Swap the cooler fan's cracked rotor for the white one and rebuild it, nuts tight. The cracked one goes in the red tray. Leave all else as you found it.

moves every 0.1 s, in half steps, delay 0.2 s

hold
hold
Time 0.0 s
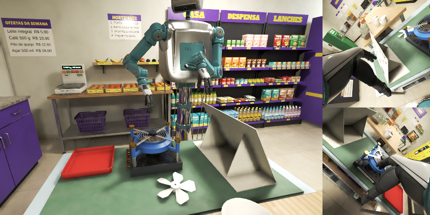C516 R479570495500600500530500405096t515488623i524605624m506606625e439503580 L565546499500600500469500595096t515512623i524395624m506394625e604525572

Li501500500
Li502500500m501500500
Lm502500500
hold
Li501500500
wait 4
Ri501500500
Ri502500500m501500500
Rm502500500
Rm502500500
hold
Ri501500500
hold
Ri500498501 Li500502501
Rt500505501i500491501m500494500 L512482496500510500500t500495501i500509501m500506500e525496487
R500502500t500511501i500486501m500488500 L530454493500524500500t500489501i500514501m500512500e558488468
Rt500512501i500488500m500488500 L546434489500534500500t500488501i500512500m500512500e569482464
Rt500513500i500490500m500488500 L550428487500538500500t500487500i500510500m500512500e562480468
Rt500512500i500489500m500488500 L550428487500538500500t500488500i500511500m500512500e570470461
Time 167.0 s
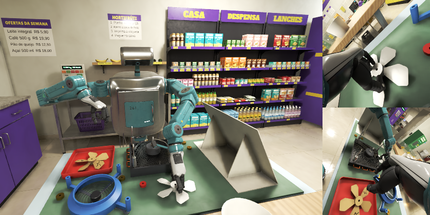C516 R424574441500600499595499470027t515518625i515576626m506544574e340550475 L515623386500600500476500597023t516480606i517427607m506457574e538549472

Lt500499500i500502499
Lt500495499i500506497m500500497
Lt501489497i502511495
Lm500500497
Lt501487497i502513495m500500497
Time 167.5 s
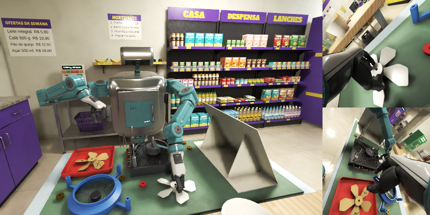C516 R424574441500600499595499470027t515518625i515576626m506544574e340550475 L515623386500600500476500597020t516478606i517429607m506457572e538549472

Lm500500497
Lm500500497
Li502514495m500500497
hold
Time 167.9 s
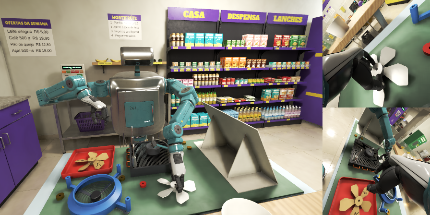C516 R424574441500600499595499470027t515518625i515576626m506544574e340550475 L515623386500600500476500597020t516478606i517429607m506457568e538549472

Lm500500497
hold
L500502500
L500482500m500499498
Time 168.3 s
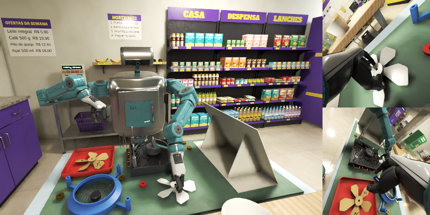C516 R424574441500600499595499470027t515518625i515576626m506544574e340550475 L515623386500600500476500597020t516478606i517429608m506457565e538549472

L500456500
L500426498498498500500
L500408500
L500400500500496500500
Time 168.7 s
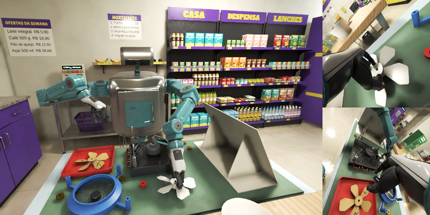C516 R424574441500600499595499470027t515518625i515576626m506544574e340550475 L515614386500600500475500597021t517478607i517430608m506456563e540544473

L500396500e505442507
L497396503500496500500e500440508
L496398507500496500500e500444510
L489404522502496500500
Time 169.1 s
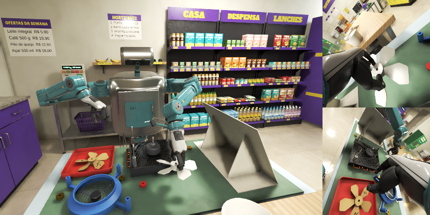C516 R424574440500600500595499470027t515518625i515576626m506544574e340550475 L515592386500600499473501596021t517478607i517430608m506456563e542532475

L481418541502496500500
L470442563500496500500
L460464581500494500500
L456484591e518452528
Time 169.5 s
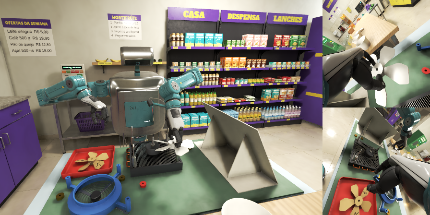C516 R424574440500600500595499470027t515518625i515576626m506544574e340550475 L511575395500600499470501595021t517478607i517430608m506456563e546521479

L456496593502496500500
L455502595502496500500
L453500594502496500500
L454502592502496500500
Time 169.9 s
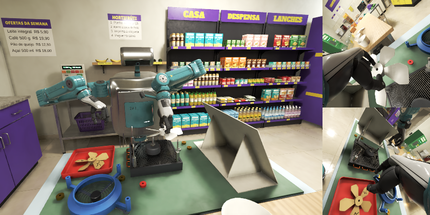C516 R424574440500600500595499470027t515518625i515576626m506544574e340550475 L502573414500600499467501594021t517478607i517430608m506456563e549512485

L456506589502496500500e490474510
L464520574e485482503
L472536555502496500500e483494494
L483556531
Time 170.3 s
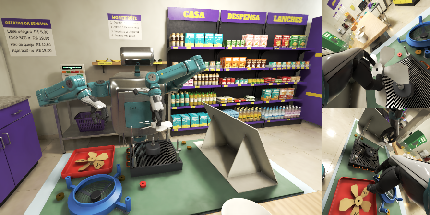C516 R424574441500600499595499470027t515518625i515576626m506544574e340550475 L493574432500600498465502593021t517478607i517430608m506456563e548507487

L494566511502498500500
L500556502502498500500
L500538502
L500518502
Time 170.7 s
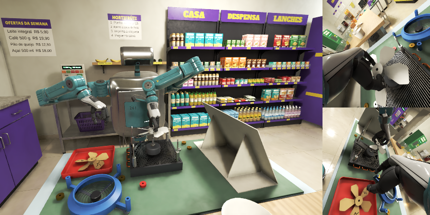C516 R424574440500600500595500470027t515518625i515576626m506544574e340550475 L491586436500600499462501593021t517478607i517430608m506456563e546512483

L500506500
hold
hold
hold
hold
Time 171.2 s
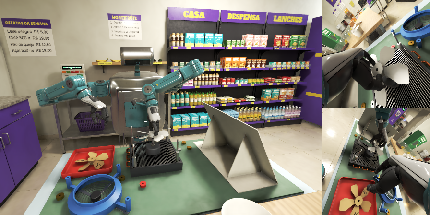C516 R424574441500600499595499470027t515518625i515576626m506544574e340550475 L491589437500600500462500593021t517478607i517430608m506456563e545513482

hold
R498500498 L498500498
R495500495 L495500495t500487494m500499500 B498502500
R492500490 L492500490 B496505500
R490498488 L488498487 B494507500
R487500483 L487500483 B492509500
R484500478 L484500478 B491510500
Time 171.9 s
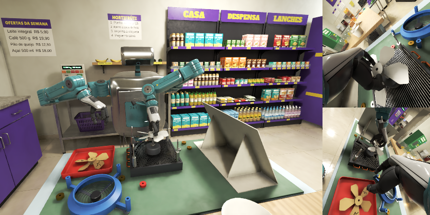C516 R424574440500600500595499470027t515518625i515576626m506544574e341550477 L490589436500600500462500593021t517478607i517430608m506455563e545514483

R484500478 L484498478 B491510500
R484500478 L484500478 B491510501
R484500480 L486500481 B492509501
R487500483 L487500483 B493508500
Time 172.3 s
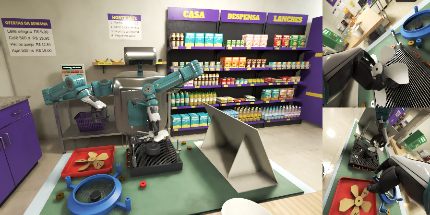C516 R425574441501600500595499470027t515518625i515576626m506544574e344550482 L491589437500600500462500593021t517478607i517430608m506455563e545515486

R491500486 L491500486e486498497 B495506500
R494500490 L492500490 B497504500
R497500495
hold
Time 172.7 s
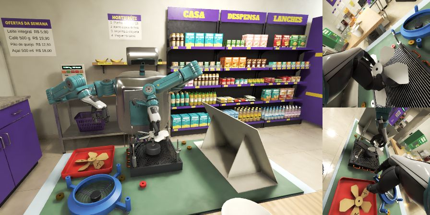C516 R425574441500600500595499470027t515518625i515576626m506544574e347550485 L491589437500600500462500593021t517478607i517430608m506455563e544515488

hold
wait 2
L500500502
L497500503
L497504505
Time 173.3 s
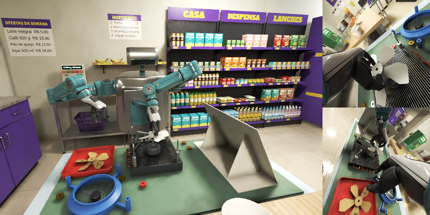C516 R425574440500600499595499470027t515518625i515576626m506544574e347550485 L491589437500600500462500593021t517478607i517430608m506455563e544515488

L497508503
L500510500
L500510500
L500512500
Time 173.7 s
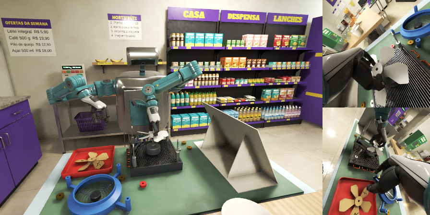C516 R425574440500600499595499470027t515518625i515576626m506544574e347550485 L490590437500600500462500593021t517478607i517430608m506455563e544516488

L498512500
L498512500
L500512502
L500512502t499488495
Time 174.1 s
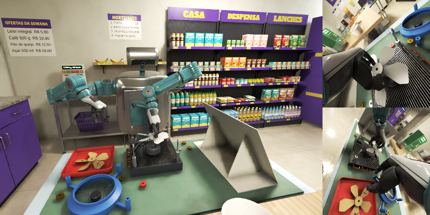C516 R425574440500600499595499470027t515518625i515576626m506544574e347550485 L490592437500600500462500593021t517478607i517430608m506455563e544517487

L498512500
L498512500
L500512502
L500512502
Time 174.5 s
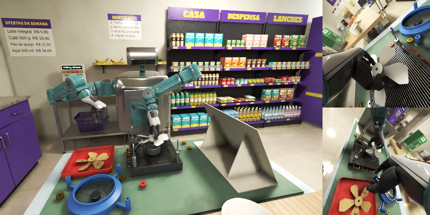C516 R425574440500600499595499470027t515518625i515576626m506544574e347550485 L490595437500600500462500593021t516478606i517429608m506455563e544519486

L500498500
hold
hold
hold
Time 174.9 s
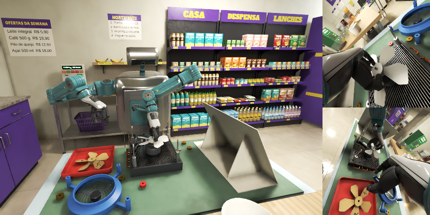C516 R425574440500600500595500470027t515518625i515576626m506544574e347550485 L490596437500600500462500593021t516478606i517429608m506455563e544519486

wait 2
L500500500
L500502498
L500502500
hold
L502500502
hold
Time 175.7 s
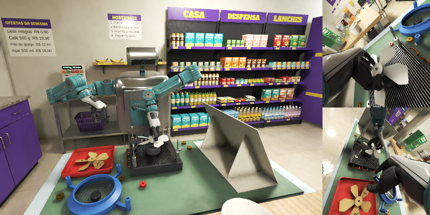C516 R425574440500600499595499470027t515518625i515576626m506544574e347550485 L490596437500600500462500593021t516478606i517429608m506455563e544520486

L500500502
L498500502
L496500501
hold
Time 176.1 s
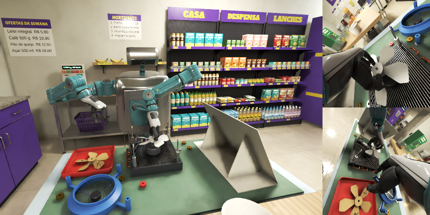C516 R425574440500600499595499470027t515518625i515576626m506544574e347550485 L491596437500600500462500593020t516477606i517429608m506455563e544520486

L496500499
hold
L498500498
hold
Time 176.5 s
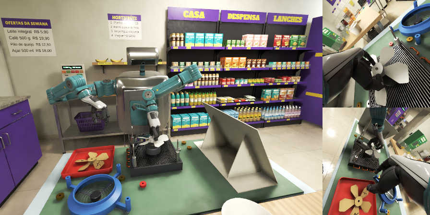C516 R425574440500600499595500470027t515518625i515576626m506544574e347550485 L490596437500600500462500592020t515477606i517429608m506455563e544520486

L500500500
hold
hold
L498502500
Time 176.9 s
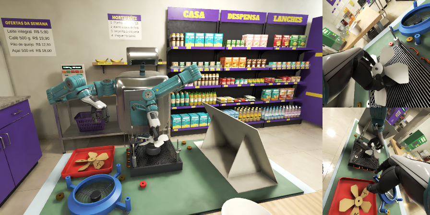C516 R425574440500600499595499470027t515518625i515576626m506544574e347550485 L490596437500600500462500593020t515477606i517429608m506455563e544520486

hold
L500502502
L500506502
L500510502
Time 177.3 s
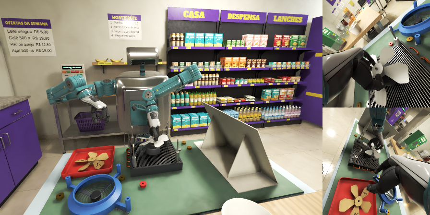C516 R425574440500600499595499470027t515518625i515576626m506544574e347550485 L490596437500600500462500593020t515477606i517429608m506455563e544520486

L500514502
L500514502
L500496500
hold
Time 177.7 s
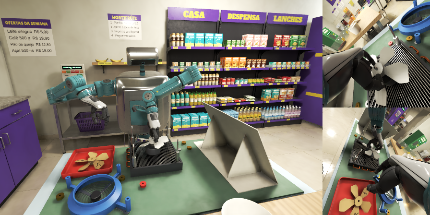C516 R425574440500600499595499470027t515518625i515576626m506544574e347550485 L490598437500600500462500592020t515477606i517429608m506455563e544521486

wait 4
L500500500
L500502500
hold
hold
L500502502
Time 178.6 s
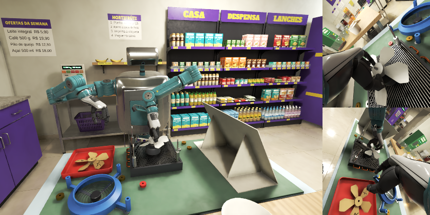C516 R425574440500600499595499470027t515518625i515576626m506544574e347550485 L490598437500600500462500593020t515477606i517429608m506455563e544521486

hold
L499500504
L497500503
hold
L496500501
hold
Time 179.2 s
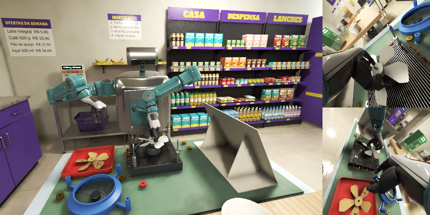C516 R425574440500600500595500470027t515518625i515576626m506544574e347550485 L490598437500600500462500592020t515477606i517429608m506455563e544521486

L498500500
hold
L500500500t501489497
L500502500
L500502502
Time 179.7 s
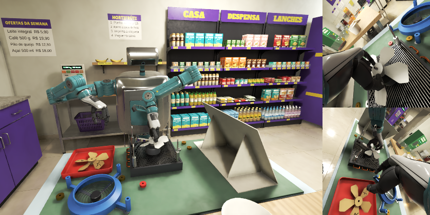C516 R425574440500600499595499470027t515518625i515576626m506544574e347550485 L490598437500600500462500593020t515477606i517429608m506455563e544521486

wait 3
L500504500
L500506500
L500510500
L500514500
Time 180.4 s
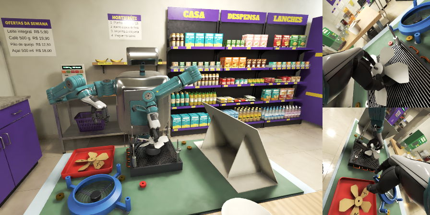C516 R425574441500600499595499470027t515518625i515576626m506544574e347550485 L490598437500600500462500593020t515477606i517429608m506455563e544521486

L500516500
hold
hold
L500500500
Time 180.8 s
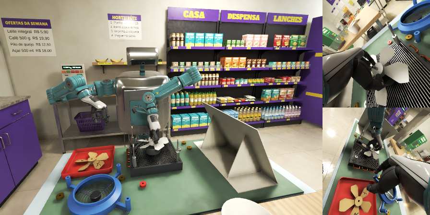C516 R425574440500600499595499470027t515518625i515576626m506544574e347550485 L490600437500600500462500593020t516477606i517429608m506455563e544522485

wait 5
L500502500t501494498i502508497
Lt500499500i500501500
Lt500501500i500499500
L498496500t499502500i499498500
L498468500t500503500i500498500
L500436500t500503500i500498499
L502412500500498500500t499508503i499493501m500501504
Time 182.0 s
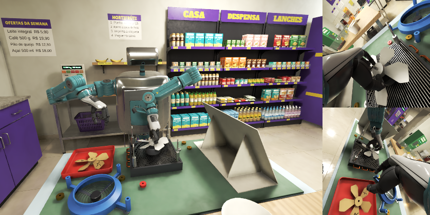C516 R425574440500600500595500470027t515518625i515576626m506544574e347550485 L490597437500600500462500593023t515479606i516427609m506455563e544521486

L502402500500494498500i499493502m500502507e501448523
L513404507500494498500t500504502m500502508e508446528
L527418518500494500500m500500506
L552446532500494500500m500500504
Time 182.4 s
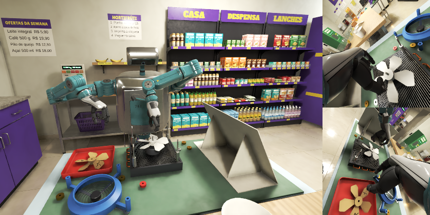C516 R425574440500600499595499470027t515518625i515576626m506544574e347550485 L491578438501600500459501591033t515486609i515420610m506457570e546511491

L572472544500494500500
L585490551500494500500e577488549
L591498554500494500500e580494556
L589512554502494498500e578506554
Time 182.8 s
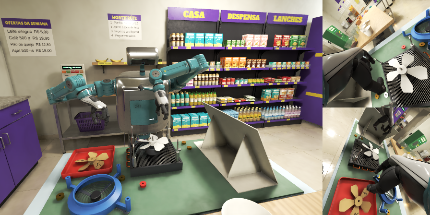C516 R425574440501600500595499470027t515518625i515576626m506544574e347550485 L505570447500600499456501590033t515486609i515419610m506457574e560506500

L585528551502492498500e571514550
L569554541502492500500m500500501
L549576531500492500500
L527594516500494498500
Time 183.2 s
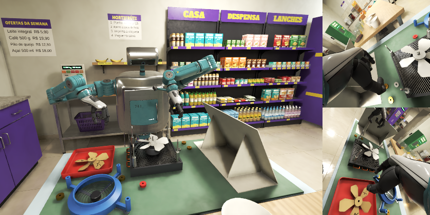C516 R425574441501600499595499470027t515518625i515576626m506544574e347550485 L523576457500600499451501587033t515486609i515419610m506457574e575510510

L511604506502494498500
L502608502502494500500e488552459
Re500498500 L502606500500494500500e484554460
L500600500e487556465
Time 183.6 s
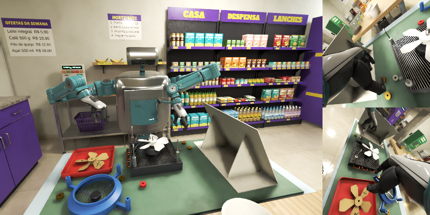C516 R425574440500600499595499470027t515518625i515576626m506544574e347550485 L526597460500600500447500585033t515486609i515419610m506457574e576521505

L500590500500496500500e484558468
L500572500e489546477
L500552500498498500500
L500526500498498500500
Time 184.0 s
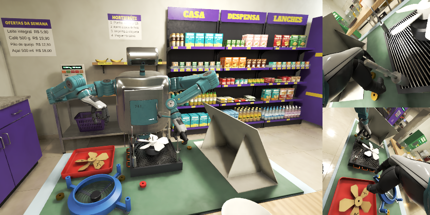C516 R425574440500600500595500470027t515518625i515576626m506544574e347550485 L527617460501600500445500583033t515486609i515419610m506457574e573532498

hold
hold
hold
hold
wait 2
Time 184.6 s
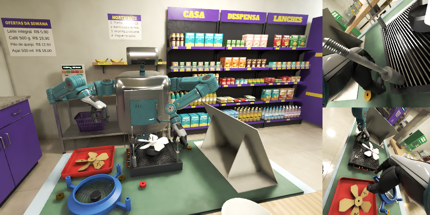C516 R425574440500600499595499470027t515518625i515576626m506544574e346550485 L527620460501600499444501583033t515486609i515419610m506457574e572535497

Le493486496
Le479462491
Le464446486
L500500500e454442484
Re503504497 Le453448490
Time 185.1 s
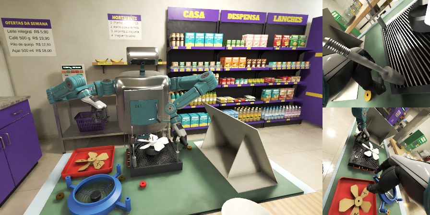C516 R425574441500600499595499470027t515518625i515576626m506544574e346550485 L527620460501600499444501583033t515486609i515419610m506457574e568528495

hold
Le486486497
hold
hold
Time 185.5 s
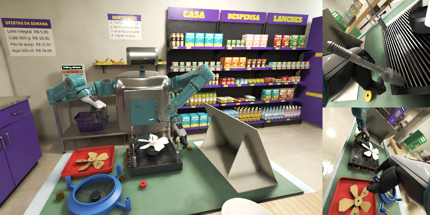C516 R425574441500600499595499470027t515518625i515576626m506544574e347550485 L527620460501600499444501583033t515486609i515419610m506457574e562521493

hold
L498510500502500502500
L497522497e509528496
L497528497e513538495
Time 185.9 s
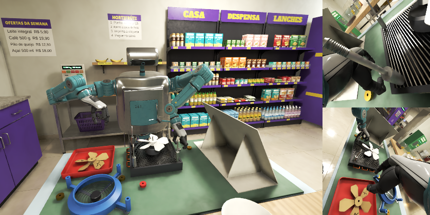C516 R425574441500600499595499470027t515518625i515576626m506544574e347551485 L526621460500600500444500583033t515486609i515419610m506457574e562521493

L498524502e508534493
L500516502e507522497
Le504506501
L500502500i500500501
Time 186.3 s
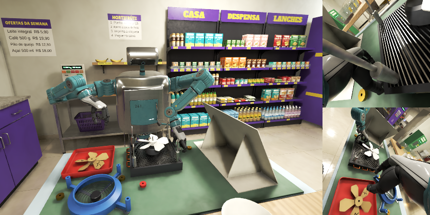C516 R425574440500600500595500470027t515518625i515576626m506544574e347551485 L526625459500600500444500583033t515486609i515420610m506457574e564528492

hold
Lt501497498i501503498
Lt501495498i501505498
Lt501495498e508510502
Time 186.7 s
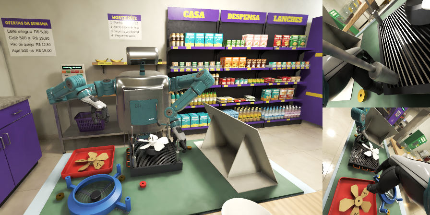C516 R425574440500600500595500470027t515518625i515576626m506544574e347550485 L526625459500600500444500583032t516486608i516421610m506457574e564528492

L500498500i500503499
Lt501495499i501505499
Li501505500
Lt500497500i500505500
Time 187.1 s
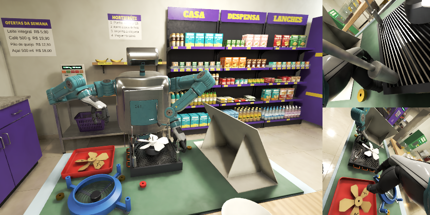C516 R425574440500600499595499470027t515518625i515576626m506544574e347551485 L526625459500600500444500583023t517480606i516426607m506457574e565529492

Li500505500
Lt500499500i501505500
Lt501497500i501505500
Lt501496500i501505500
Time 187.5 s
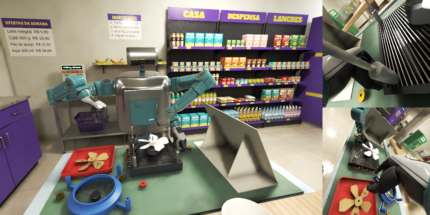C516 R425574440500600499595499470027t515518625i515576626m506544574e347550485 L526625459500600500444500583017t517477606i517433608m506457574e565529492

Lt500496500i500505500
Lt500496500i500505500
Lt500501500i500501500
Lt500499499i500503498m500500499
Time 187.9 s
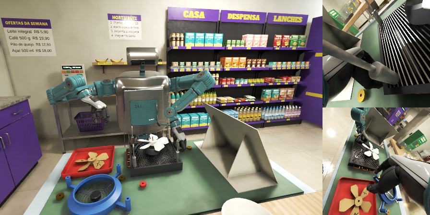C516 R425574440500600499595499470027t515518625i515576626m506544574e347550485 L526625459500600500444500583011t517474607i518438608m506457574e565529492

Lt500495498i501505497m500500497
Lt500493498i501506497
Lm500500497e504508501
Lm500500497e511514504
Lm500500497
Lm500500497
